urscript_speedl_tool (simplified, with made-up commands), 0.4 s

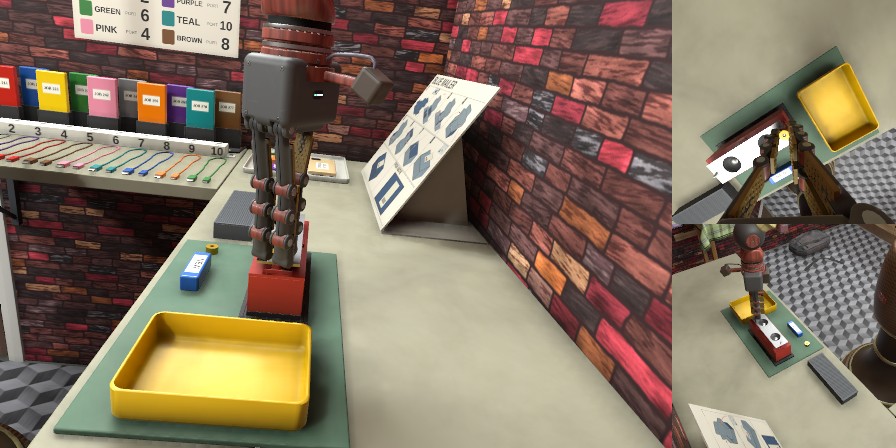R -34 188 437, 0 100 0, -48 0 -88, 13. Camera 286, 4 35 94, 99 -12 0

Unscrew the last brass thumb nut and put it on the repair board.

speedl(in_tool([0.002, 0.003, -0.001, 0.00, 0.00, 0.24]), a=5)
rq_move(207)
